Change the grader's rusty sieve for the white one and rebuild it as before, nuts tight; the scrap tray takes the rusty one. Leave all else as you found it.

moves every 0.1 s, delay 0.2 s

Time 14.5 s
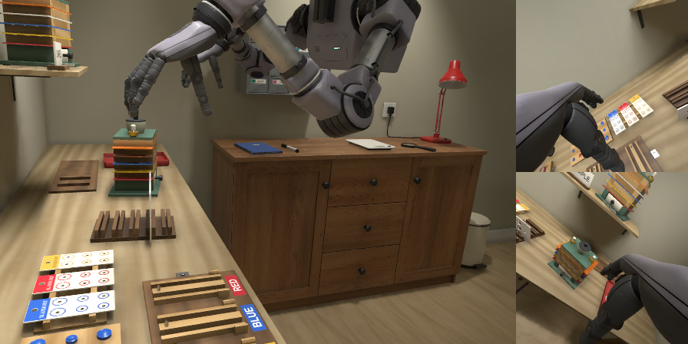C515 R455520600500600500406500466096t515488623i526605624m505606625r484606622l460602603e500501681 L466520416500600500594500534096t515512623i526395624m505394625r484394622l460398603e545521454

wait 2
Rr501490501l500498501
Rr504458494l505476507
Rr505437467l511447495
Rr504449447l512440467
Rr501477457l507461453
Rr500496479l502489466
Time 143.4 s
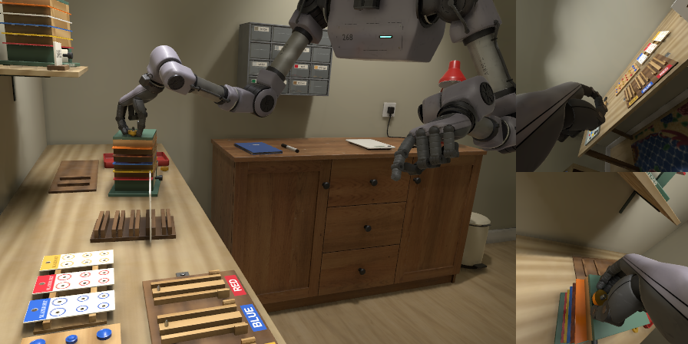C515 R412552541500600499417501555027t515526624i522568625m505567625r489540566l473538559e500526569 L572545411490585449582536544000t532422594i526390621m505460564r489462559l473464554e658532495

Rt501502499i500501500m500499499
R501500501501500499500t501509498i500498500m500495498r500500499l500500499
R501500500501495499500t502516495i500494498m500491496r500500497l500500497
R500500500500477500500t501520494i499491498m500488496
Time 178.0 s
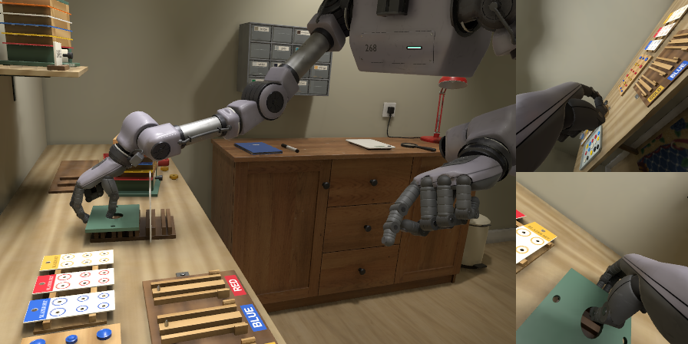C515 R413590469500600500403500474034t515521624i523570625m505570625r488543556l472540551e505523513 L558554365483585451588536532000t532422594i526390621m505460564r489462559l473464554e654541437

Rt500497500i500503500m500503500
Rt500496500i500503500m500503500
hold
Rt500499500i500502500m500502500r500499503l500499502
Rm500501500
Rl500499502
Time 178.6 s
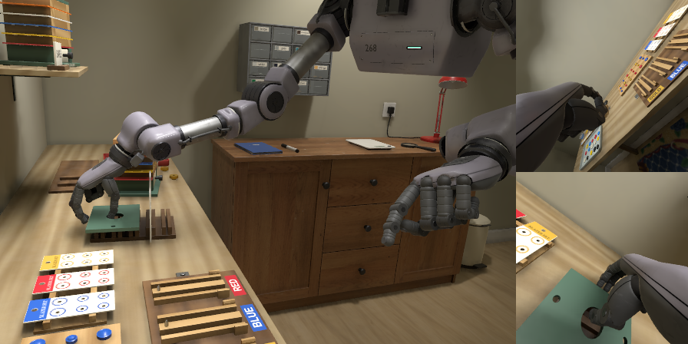C515 R413590469500600500403500474041t515518624i523573625m505574625r488543556l472540551e505523513 L558554365483585451588536532000t532422594i526390621m505460564r489462559l473464554e654541437

hold
hold
R499483503t500504500i500497500m500497500r500498507l500499506
R497466509t500505500i500495500m500495500
R495460521
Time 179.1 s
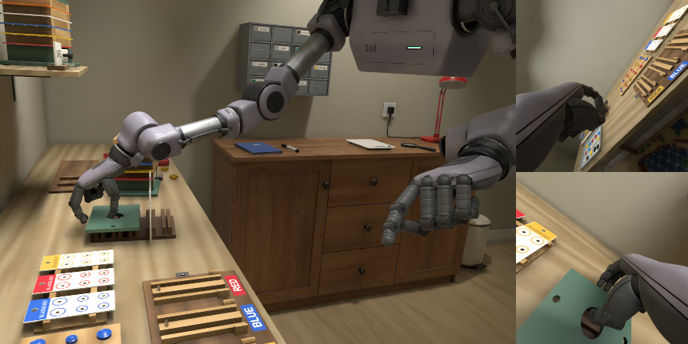C515 R413589469501600500403501474042t515518624i523575625m505575625r488542559l473539553e506524514 L558554365483585451588536532000t532422594i526390621m505460564r489462559l473464554e654541437

R493463532501501500500t500504500i500495500m500495500
R492465538t500504500i500496500m500496500
R492466539
R491466538
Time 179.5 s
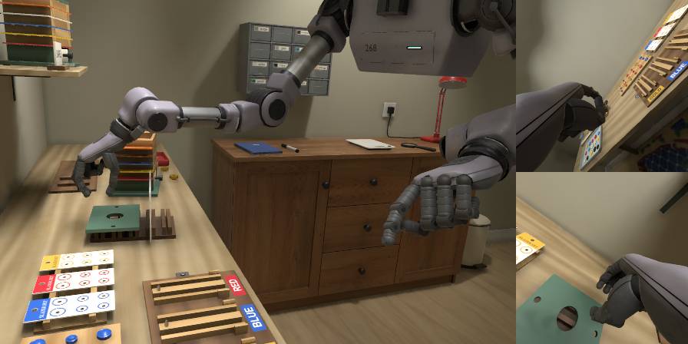C515 R411573479500600500403500475030t515524624i522569625m505568625r489540566l473538559e507530522 L558554365483586451588536532000t532422594i526390621m505460564r489462559l473464554e654541437

R491467539500501499500t501508498i500496499m500496499r500500498l500500499
R491468541t500501500i500499500m500500501r500500501l500500501
R490471543500501500500t500505499i500497499m500497499r500500499l500500499
R490476544500501500500t500497501i500502500m500502500r500500501l500500501
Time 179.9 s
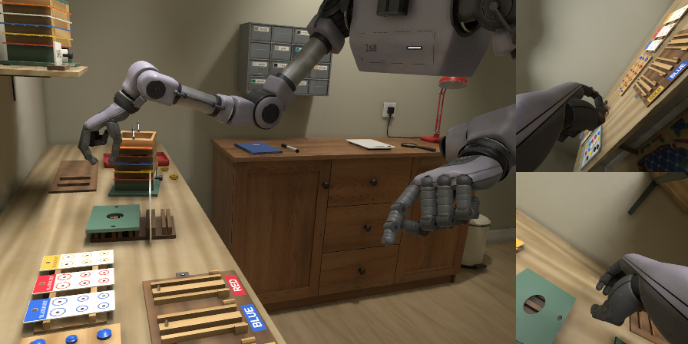C515 R407556498500600500403500476020t515530623i522564625m505565625r489540565l473538559e502531535 L558554365483585451588536532000t532422594i526390621m505460564r489462559l473464554e654541437

R490480545t500498501i500502501
R490485548500501499500i500502501
R490490550
R489495551500501500500
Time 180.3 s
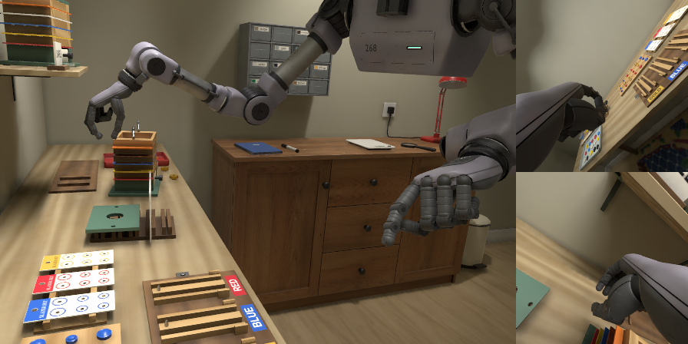C515 R404548516500600500403500476024t515528624i522566625m505566625r489540566l473538560e497529552 L558554365483585451588536532000t532422594i526390621m505460564r489462559l473464554e654541437

R489500550
R490502550500501500500
R490504549
R492509540500501500500
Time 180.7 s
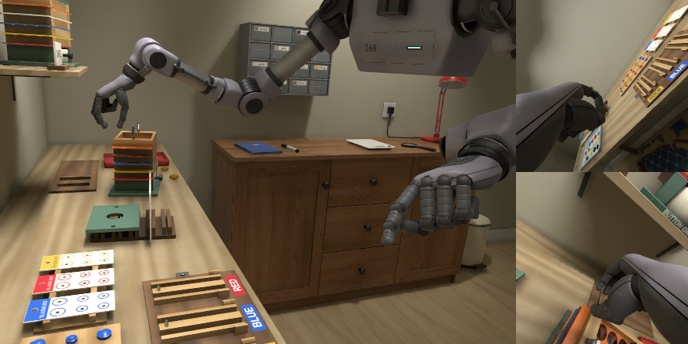C515 R400546538500600500403500478024t515527625i522566625m505567625r489540566l473538560e496524573 L558554365483585451588536532000t532422594i526390621m505460564r489462559l473464554e654541437

R494513528
R497510514
R499504504
R500501500
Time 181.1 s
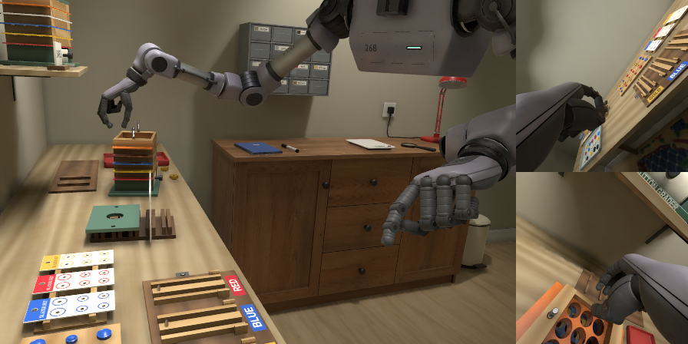C515 R397551554501600500402501479024t515527625i522566625m505567625r489540566l473538560e497520583 L558554365483585451588536532000t532422594i526390621m505460564r489462559l473464554e654541437

hold
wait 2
R500500499
hold
R500500499
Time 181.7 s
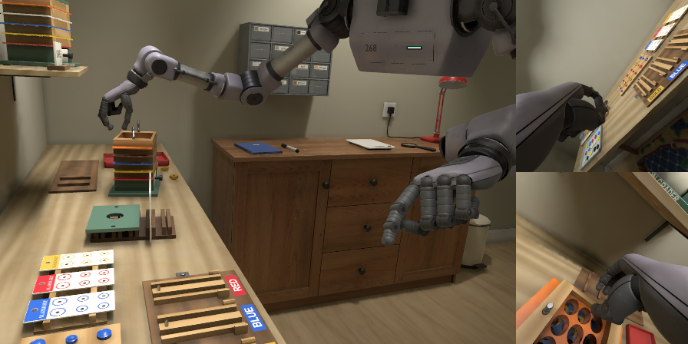C515 R397551554501600500402501479024t515527625i522566625m505567625r489540566l473538560e497520583 L558554365483585451588536532000t532422594i526390621m505460564r489462559l473464554e654541437

hold
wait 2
R501509500
R502517501500501501500
R502520501
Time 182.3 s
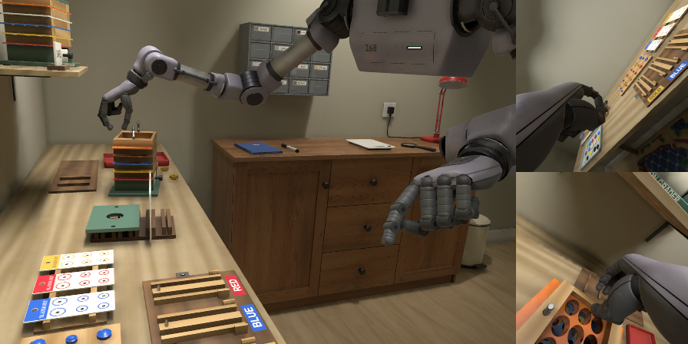C515 R397551554500600500402500479024t515527625i522566625m505567625r489540566l473538560e497521582 L558554365483585451588536532000t532422594i526390621m505460564r489462559l473464554e654541437

R501516500
R500509500
R500503500
hold
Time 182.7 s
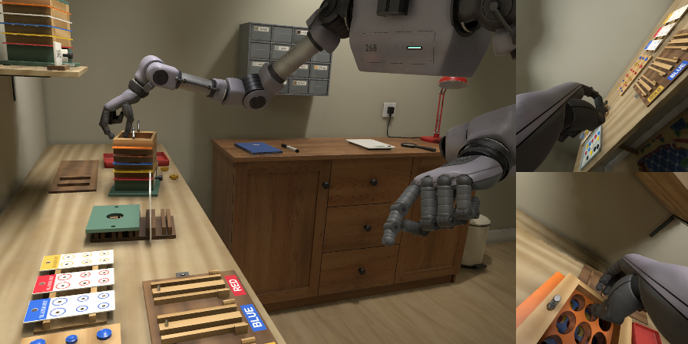C515 R398559554500600500402500480024t515527625i522566625m505567625r489540566l473538560e499523582 L558554365483585451588536532000t532422594i526390621m505460564r489462559l473464554e654541437

R500500500t500503500i500498500m500499501
Rt500506500i499495500m500496501
Rt500506500i499495500m500495500
Rt500506500i499494500m500494500
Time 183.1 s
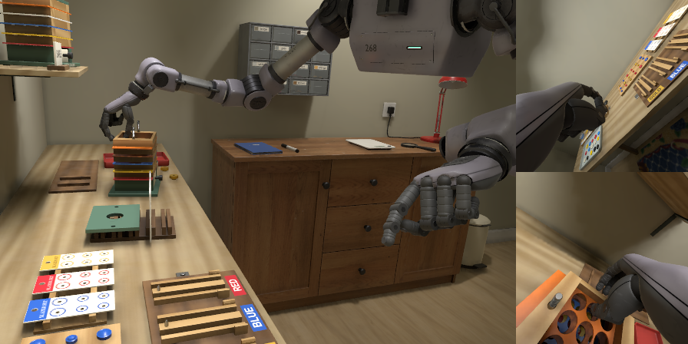C515 R398559554500600500402500480022t515529625i522565625m505566626r489540566l473538560e499523582 L558554365483585451588536532000t532422594i526390621m505460564r489462559l473464554e654541437

Rt500505500i499494500m500494500
Rt500505500i499494500m500494500
Rt500505500i499494500m500494500
Rt500500499i500498499m500494499
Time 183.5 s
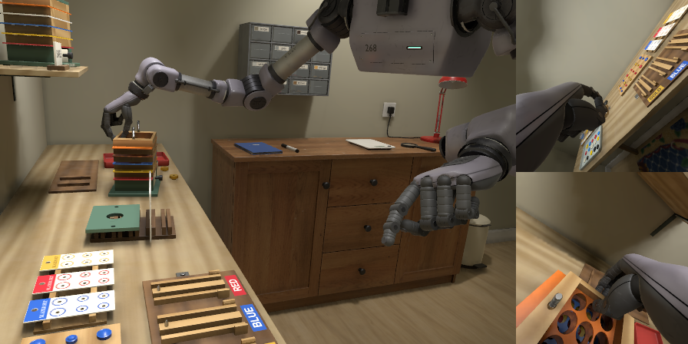C515 R398559554500600500402500480008t515536625i521558626m505559626r489540566l473538560e499523582 L558554365483585451588536532000t532422594i526390621m505460564r489462559l473464554e654541437

Rt501509497i499494498m500496498
Rt503528488i499486494m500489493r500500498l500500498
Rt506543476i498478490m500482488r500500497
Rt507546471i498475487m500479486l500500497
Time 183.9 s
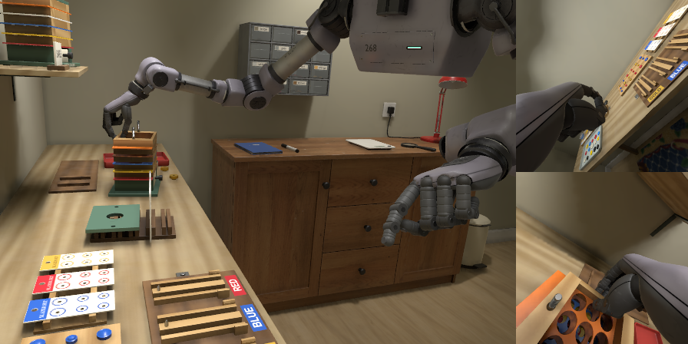C515 R398559554500600500402500480004t515536625i521555626m505555626r489540566l473538560e499523582 L558554365483585451588536532000t532422594i526390621m505460564r489462559l473464554e654541437

Rm500479487r500500497
Rt508544472r500500497l500500498
Rl500500498
Rr500500497l500500498
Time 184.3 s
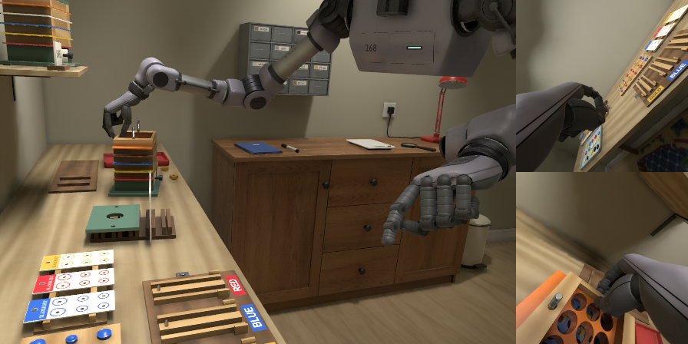C515 R398559554500600500402500480001t514539624i521555626m505555625r489540562l473538557e499523582 L558554365483585451588536532000t532422594i526390621m505460564r489462559l473464554e654541437

hold
R500498500r500501497l500501498
R500489500
R499479500
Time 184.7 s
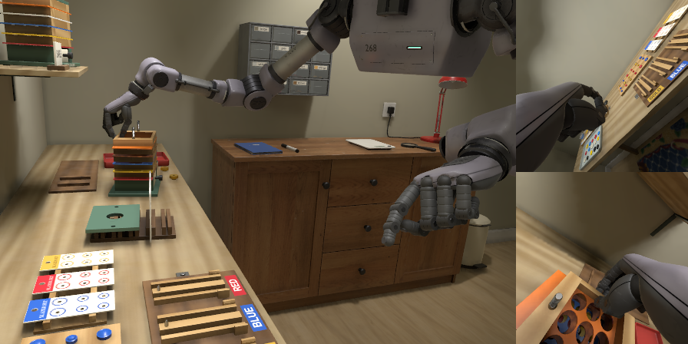C515 R398559554500600500402500480001t514539624i521555626m505555625r489540559l473538554e499523582 L558554365483585451588536532000t532422594i526390621m505460564r489462559l473464554e654541437

R499473500r500501499l500501498
R500472500
R500474500
R500473499r500501499l500501499
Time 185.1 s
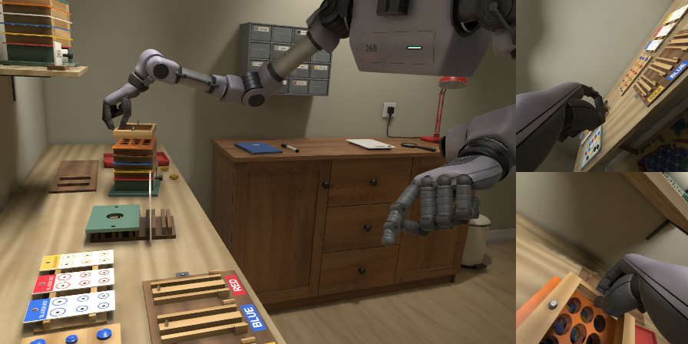C515 R398550554499600500402500480001t514539624i521555626m505555625r488541557l472539552e497520584 L558554365483585451588536532000t532422594i526390621m505460564r489462559l473464554e654541437

R501474490
R503477479500499500500
R506490464
R508502454500498499500
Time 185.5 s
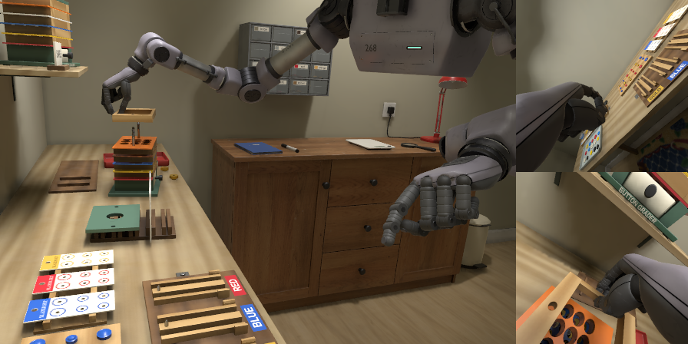C515 R398539551499600500402499479001t514539624i521555626m505555625r488543556l472540551e494518582 L558554365483585451588536532000t532422594i526390621m505460564r489462559l473464554e654541437

R509508450
R508509450500498500500
R508512452t510544473
R508514452500499500500
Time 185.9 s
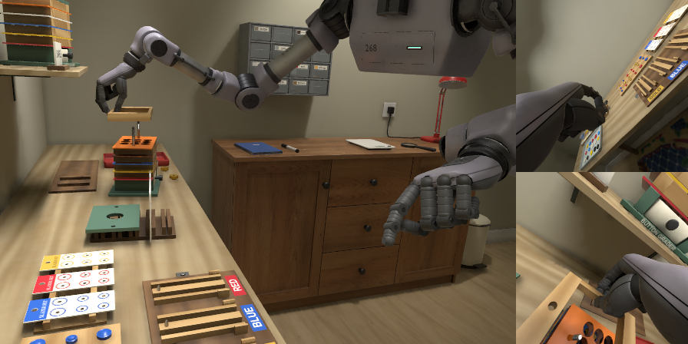C515 R401539531500600500403500477001t514539624i521555626m505555625r488543556l472540551e494525562 L558554365483585451588536532000t532422594i526390621m505460564r489462559l473464554e654541437

R508517451500499500500
R507519454500498500500
R508522455
R508524456500498500500
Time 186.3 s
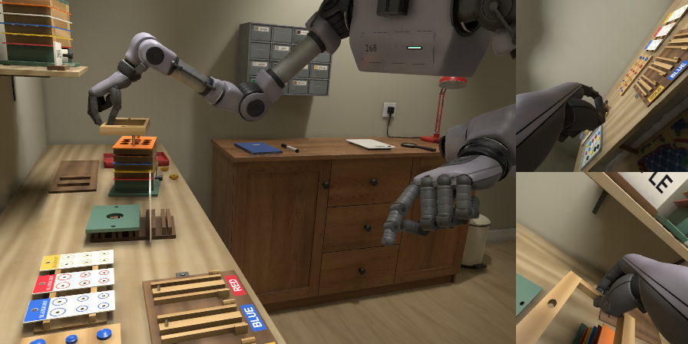C515 R404546510500600500403500475001t515539624i521555626m505555625r488543556l472540551e498528542 L558554365483585451588536532000t532422594i526390621m505460564r489462559l473464554e654541437

R508526458
R507528458500499500500
R507529460500499500500
R507529459500498500500
